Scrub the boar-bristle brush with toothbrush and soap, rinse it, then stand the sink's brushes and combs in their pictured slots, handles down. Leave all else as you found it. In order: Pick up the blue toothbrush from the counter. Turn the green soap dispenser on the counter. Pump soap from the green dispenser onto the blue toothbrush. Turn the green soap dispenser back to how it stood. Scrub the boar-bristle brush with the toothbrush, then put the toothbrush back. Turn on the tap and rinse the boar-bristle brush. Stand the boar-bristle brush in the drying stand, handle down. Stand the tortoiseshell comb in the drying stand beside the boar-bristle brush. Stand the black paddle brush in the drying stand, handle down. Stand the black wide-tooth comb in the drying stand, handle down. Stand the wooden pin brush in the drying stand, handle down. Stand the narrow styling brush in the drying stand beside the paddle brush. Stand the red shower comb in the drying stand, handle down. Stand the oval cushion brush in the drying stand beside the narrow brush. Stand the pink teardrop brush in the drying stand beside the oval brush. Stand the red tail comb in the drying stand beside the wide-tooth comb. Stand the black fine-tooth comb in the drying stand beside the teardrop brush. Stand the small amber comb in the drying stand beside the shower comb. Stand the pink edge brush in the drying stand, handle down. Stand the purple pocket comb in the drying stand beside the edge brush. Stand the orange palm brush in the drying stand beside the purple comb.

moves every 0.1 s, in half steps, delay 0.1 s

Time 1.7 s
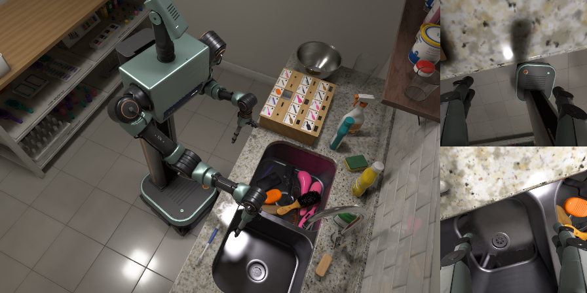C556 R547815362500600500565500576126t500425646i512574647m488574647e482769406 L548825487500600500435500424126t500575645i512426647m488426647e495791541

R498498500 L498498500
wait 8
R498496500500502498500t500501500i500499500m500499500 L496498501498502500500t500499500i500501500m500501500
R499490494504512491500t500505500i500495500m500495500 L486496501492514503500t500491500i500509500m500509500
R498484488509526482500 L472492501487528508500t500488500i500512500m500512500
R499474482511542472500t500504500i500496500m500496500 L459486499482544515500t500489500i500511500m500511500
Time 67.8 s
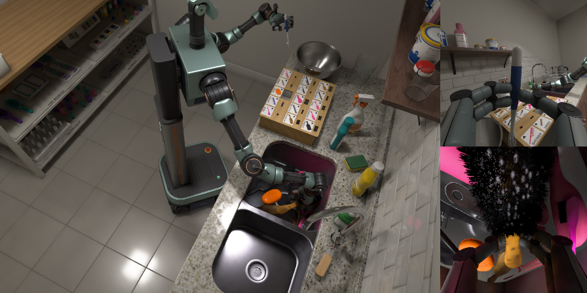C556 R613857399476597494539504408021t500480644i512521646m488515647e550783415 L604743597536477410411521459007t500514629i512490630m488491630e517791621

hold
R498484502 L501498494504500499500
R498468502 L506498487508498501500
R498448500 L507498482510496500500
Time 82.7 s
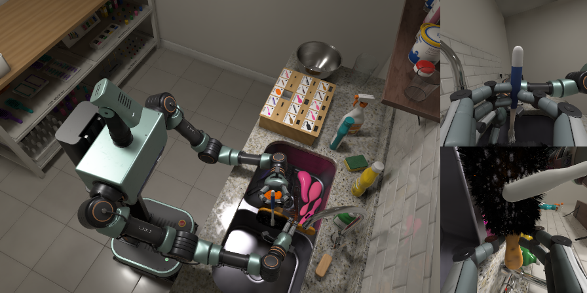C556 R589797352551537578515407535021t500479645i512520646m488515646e482780327 L568766360475473407404520520007t500514629i512490630m488491631e506797440

L500488502
L442484525
L407484535
L393486536
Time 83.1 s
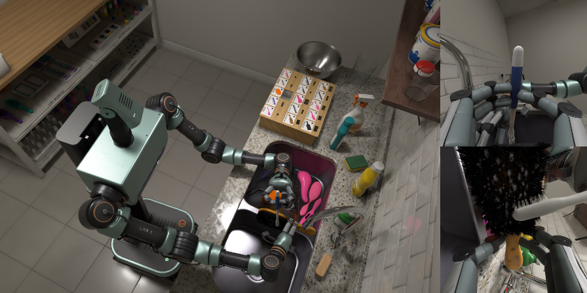C556 R589797352551537578515407535021t500479645i512520646m488515646e482780327 L568765361475473407404520520007t500514629i512490630m488490631e509794439

L409492527
L452496515
L487498504
hold
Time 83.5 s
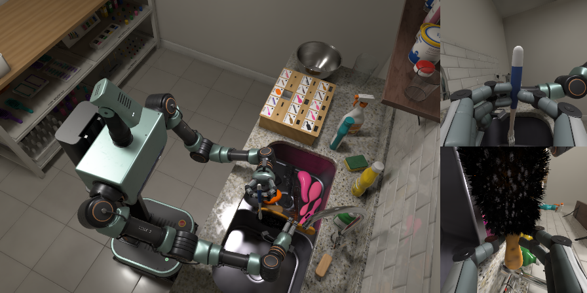C556 R589797352551537578515407535021t500479645i512520646m488515646e482780327 L553763366476473407404520519007t500514629i512490630m488490631e496805445

hold
Li500510496m500511493
hold
L496496499
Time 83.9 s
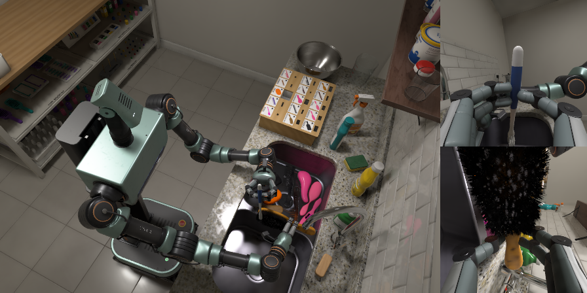C556 R589797352551537578515407535021t500479645i512520646m488515646e482780327 L553763366475473407404520520007t500514629i512490631m488491631e496805445

hold
hold
hold
L542502486
L573508477
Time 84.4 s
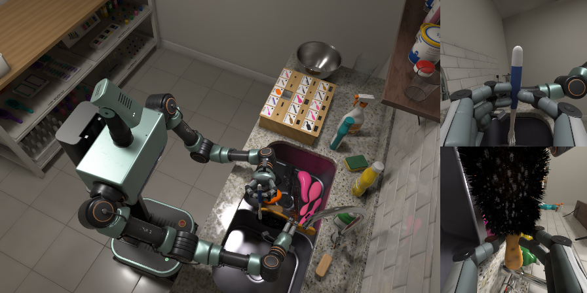C556 R589797352551537578515407535021t500479645i512520646m488515646e482780327 L553763366475473407404520520007t500514629i512490631m488491631e496805445

L521508490
L453510509502500502500
L476510502
L532510486
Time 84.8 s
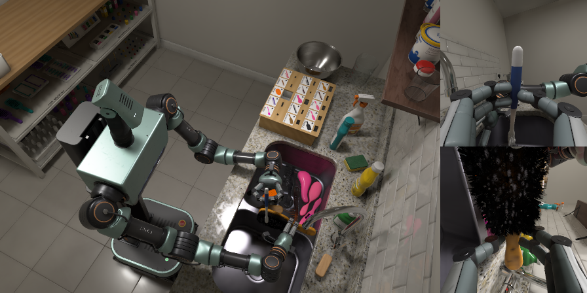C556 R590798352550537578515407535021t500479645i512520646m488515646e482780327 L558766364475473407404519520007t500514629i512490631m488491631e499803443

L512510490
L458512506
L480510502
L532506486
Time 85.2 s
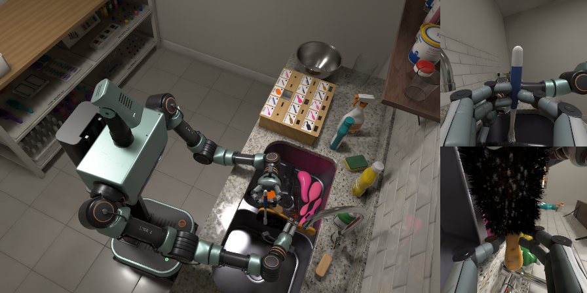C556 R590798352551537578515407535021t500479645i512519646m488515646e482780327 L558768363475473407404519520007t500514629i512490631m488491631e498803442

L511506492
L457508510
L480506504
L536502487
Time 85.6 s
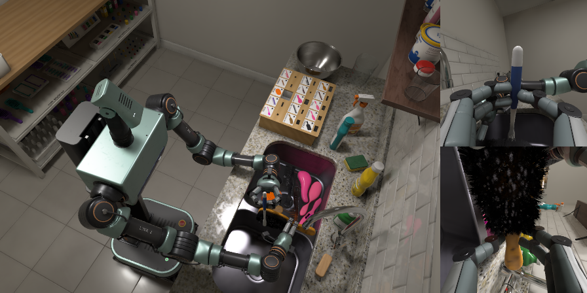C556 R590798352551537578515407535021t500479645i512519646m488515646e482780327 L557770362475473407404519520007t500514629i512490631m488491631e497804442

L513502494
L457504510
L481504506
L537498489
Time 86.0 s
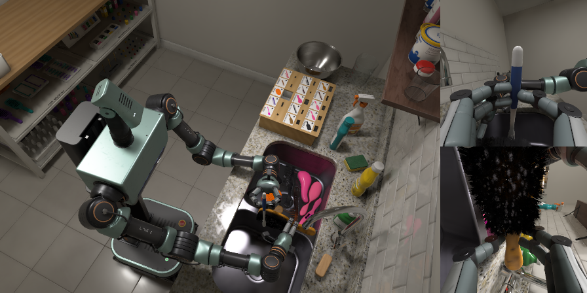C556 R589797352551537578515407535021t500479645i512519646m488514646e482780327 L558771361475473407404519520007t500514629i512490631m488491631e497804442

L513498496
L457498512
L483498507
L537492491
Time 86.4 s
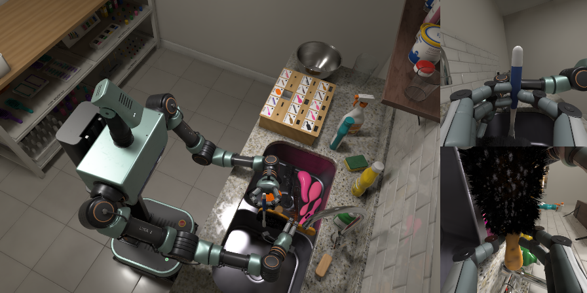C556 R590798352551537578515407535021t500479645i512519646m488514646e482780327 L557772362475473407404519520007t500514629i512490631m488491631e497804441

L514490499
L458492514
L482502503
L549506481
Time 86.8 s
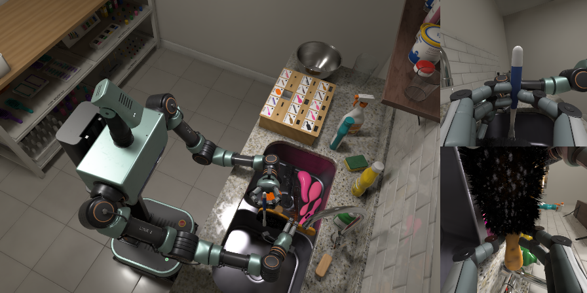C556 R590798352551537578515407535021t500479645i512519646m488514646e482780327 L557771362475473407404519520007t500514629i512490631m488491631e497804442

L592508467
L596506466
L561502479
L492498503
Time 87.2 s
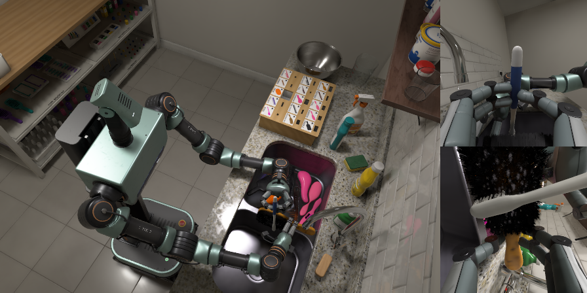C556 R589797352551537578515407535021t500479645i512519646m488514646e482780327 L571772357475473407404519521007t500514629i512490631m488491631e510793436

L435496522
L402494532
L390492534
L445492520
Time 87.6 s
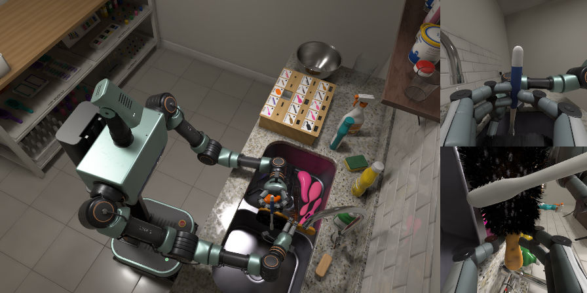C556 R589797352551537578515407535021t500479645i512519646m488514646e482780327 L563772360475473407404519520007t500514629i512490631m488490631e502800439

L530490495
L591490477
L599496472
L581500475
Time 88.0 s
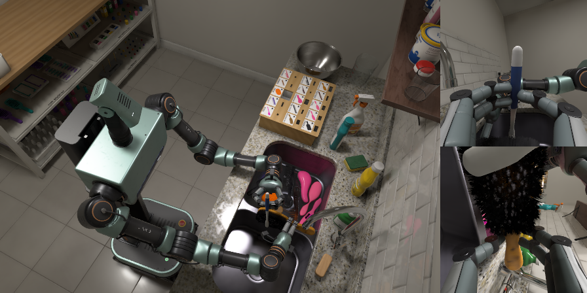C556 R589797352551537578515407535021t500479645i512519646m488514646e482780327 L564770360475473407404519520007t500514629i512490631m488491631e504799439

L519492494
L459484518
L419484533
Ri500477490 L399486537
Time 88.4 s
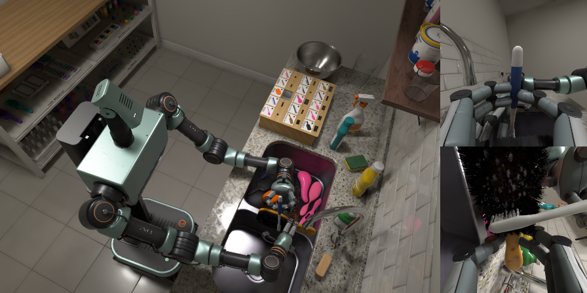C556 R589797352551537578515407535021t500479645i512519646m488514646e482780327 L571770358475473407404519521007t500514629i512490631m488490631e509793437

L410490531
L485490509
L565486486
L602490471
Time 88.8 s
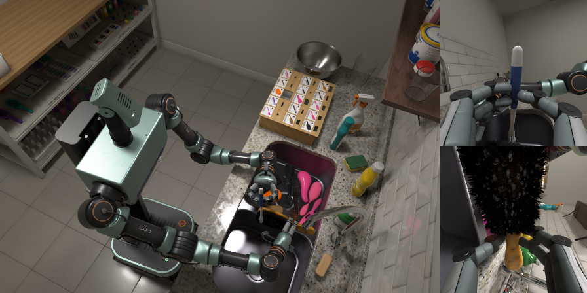C556 R589797352551537578515407535021t500479645i512519646m488514646e482780327 L557768364476473407404519520007t500514629i512490631m488491631e498803443

L598500470
L550496485
L482486511
L428482529t500486489i500511495m500512492
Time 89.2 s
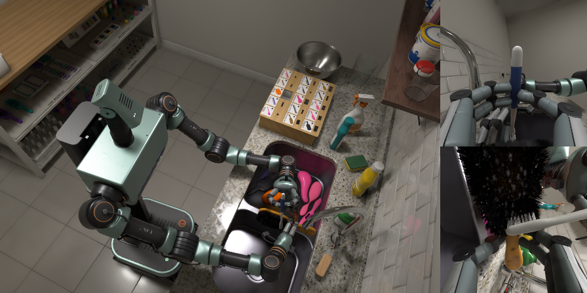C556 R590797352551537578515407535021t500479645i512519646m488514646e482780327 L575767358474473407404519521007t500514629i512490631m488490631e513789437

L401484538
L395490535
L421496525
L463496509
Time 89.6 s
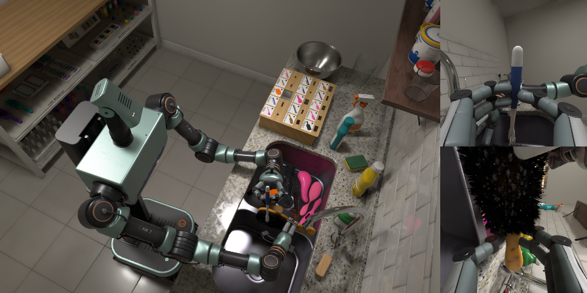C556 R589797352551537578515407535021t500479645i512519646m488514646e482780327 L558764365475473407404519520007t500514629i512490631m488490631e500802444

hold
hold
hold
hold
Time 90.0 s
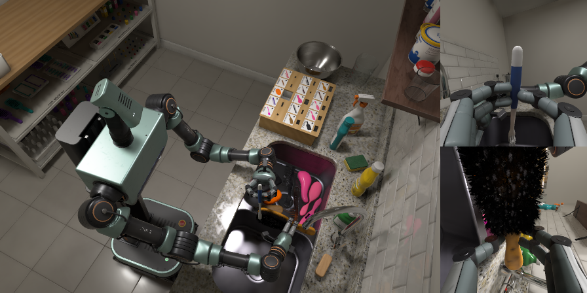C556 R589797352551537578515407535021t500479645i512519646m488514646e482780327 L554764366475473407404519520007t500514629i512490631m488491631e496804445

L543500490500500498500
L589504478
L608504468
L596504466
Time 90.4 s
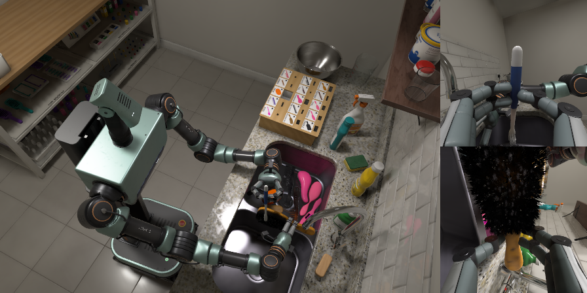C556 R589797352551537578515407535021t500479645i512519646m488514646e482780327 L559764365475473407404520520007t500514629i512490631m488491631e504799442

L540502483
L467504508
L412508528
L393502538
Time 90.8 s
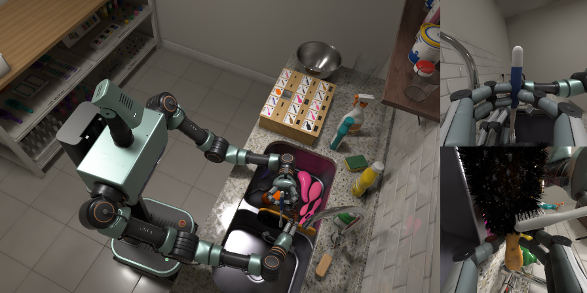C556 R590797352551537578515407535021t500479645i512519646m488514646e482780327 L572766360475473407404520521007t500514629i512490631m488491631e511793439

L421500527
L499508496
L570512469
L596510460
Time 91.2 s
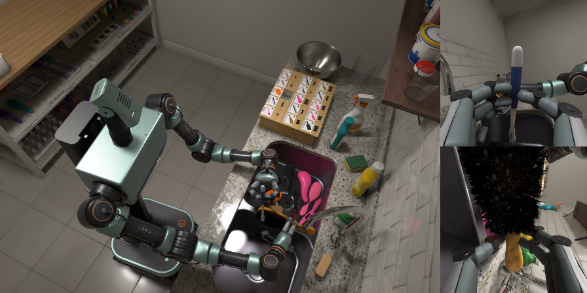C556 R589797353551537578515407535021t500479645i512519646m488514646e482780327 L558767365475473407404520520007t500514629i512490631m488491631e500802443

L585504466
L523500490
L453504513
L408508531
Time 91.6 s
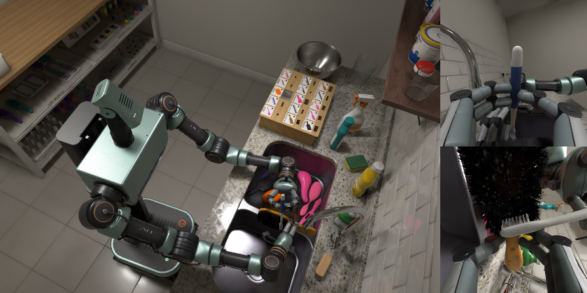C556 R590797352551537578515407535021t500479645i512519646m488514646e482780327 L574768358474472407404520521007t500514629i512490631m488490631e512790437

L395500537
L429500523
L511508492
L575510468
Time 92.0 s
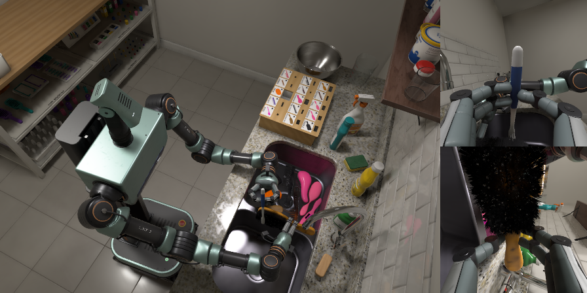C556 R589797353551537578515407535021t500479645i512519646m488514646e482780327 L556769365475473407404520520007t500514629i512490631m488491631e497804444

L592508461
L579504467
L523500490
L458504514
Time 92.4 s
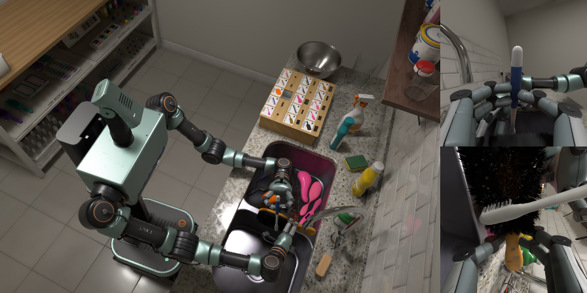C556 R590797352551537578515407535021t500478645i512519646m488514646e482780327 L573772357475472407404519521007t500514629i512490631m488491631e511792436

L412508528
L397498537
L424494528
L502498500
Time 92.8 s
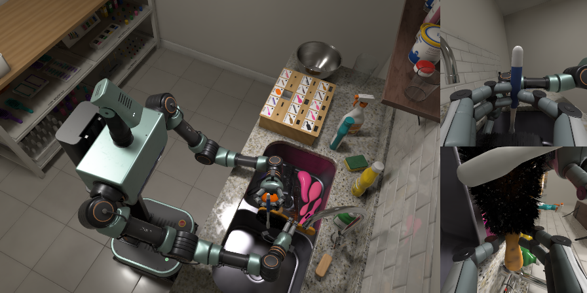C556 R589797352551537578515407535021t500478645i512519646m488514646e482780327 L560772362475473407404520520007t500514629i512490631m488491631e500802441

L570502473
L593502465
L586498470
L535492490
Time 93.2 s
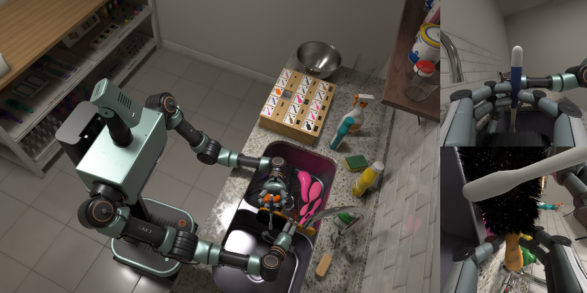C556 R589797352551537578515407535021t500478645i512519646m488514646e482780327 L568773359475473407404519520007t500514629i512490631m488491631e507796438

Rt500530486i500478490m500475488 L468488514
L425492532
L404490540
L409494535
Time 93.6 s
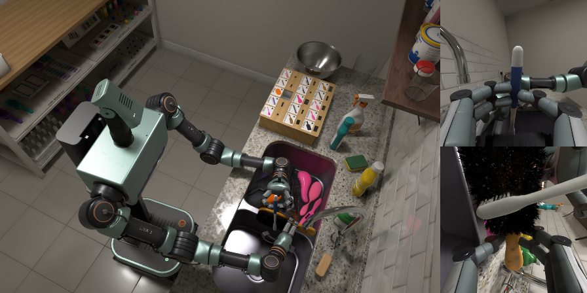C556 R589797352551537578515407535021t500479645i512519646m488514646e482780327 L567771360475473407404520520007t500514629i512490631m488490631e506797439

L477492510
L558488483
L596490470
L594498467
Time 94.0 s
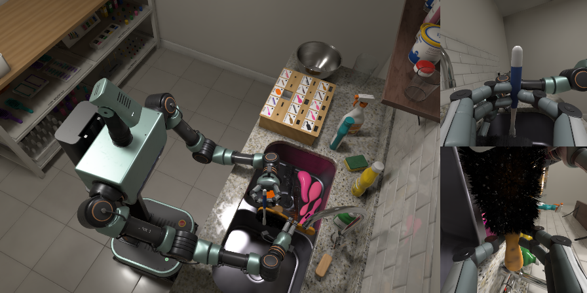C556 R589797352551537578515407535021t500478645i512519646m488514646e482780327 L562770363475473407404520520007t500514629i512490631m488491631e502800441

L548496483t500486490m500513491
L481488509
L431486533
L406488540
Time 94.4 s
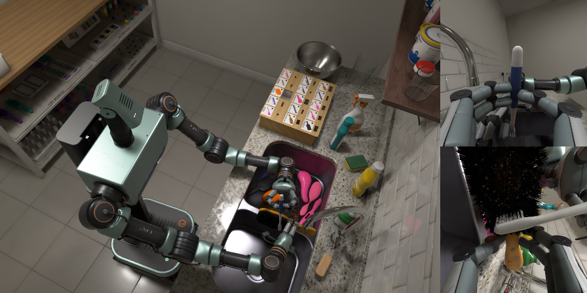C556 R590797352551537578515407535021t500478645i512519646m488514646e482780327 L572769359475473407404520521007t500514629i512490631m488491631e511792438

L403492538
L470494514
L552490486
L596490468
